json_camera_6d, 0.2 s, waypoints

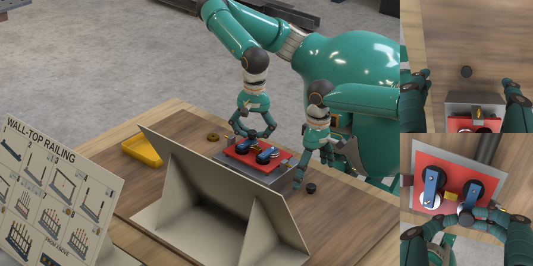R 145 9 1857, 0 84 54, -93 -19 30, 21, tips 0 -21 130, 12 17 131, -12 17 131. L 298 104 1763, -1 86 51, -66 38 -65, 126, tips 0 76 145, 12 -74 147, -12 -74 147. Base. Camera 1082, 1 -85 -52
{"right": {"position": [0.145, 0.009, 1.857], "rotation": [-0.357, 0.501, -0.788, -0.934, -0.190, 0.303], "gripper": 0.021, "thumb": [0.000, -0.021, 0.130], "index": [0.012, 0.017, 0.131], "middle": [-0.012, 0.017, 0.131]}, "left": {"position": [0.298, 0.104, 1.763], "rotation": [0.751, 0.341, -0.566, -0.660, 0.380, -0.648], "gripper": 0.126, "thumb": [0.000, 0.076, 0.145], "index": [0.012, -0.074, 0.147], "middle": [-0.012, -0.074, 0.147]}, "base": [0.000, 0.000, 0.000]}

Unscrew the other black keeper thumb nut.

{"right": {"position": [0.145, 0.009, 1.857], "rotation": [0.080, 0.532, -0.843, -0.997, 0.039, -0.069], "gripper": 0.004, "thumb": [0.000, -0.013, 0.126], "index": [0.012, 0.012, 0.128], "middle": [-0.012, 0.012, 0.128]}, "left": {"position": [0.299, 0.104, 1.763], "rotation": [0.751, 0.341, -0.565, -0.660, 0.380, -0.648], "gripper": 0.126, "thumb": [0.000, 0.076, 0.146], "index": [0.012, -0.074, 0.147], "middle": [-0.012, -0.073, 0.147]}, "base": [0.000, 0.000, 0.000]}
